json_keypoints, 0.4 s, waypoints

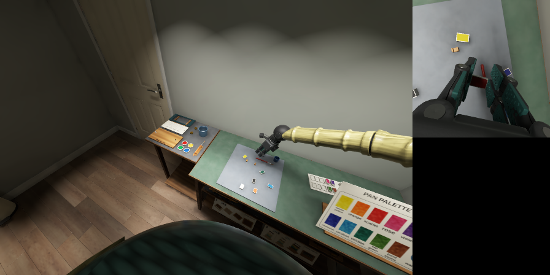R 834 -85 105, 15 24 -96, 82 -57 -1, 29. Camera 126 31 824, 67 27 -69, 38 -93 0
{"arm": {"points": [815.0, -114.0, 219.8, 813.4, -71.3, 105.1, 853.7, -99.2, 104.6]}}

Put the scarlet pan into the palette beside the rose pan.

{"arm": {"points": [819.7, -272.4, 219.3, 808.7, -232.9, 104.4, 849.8, -246.8, 103.9]}}
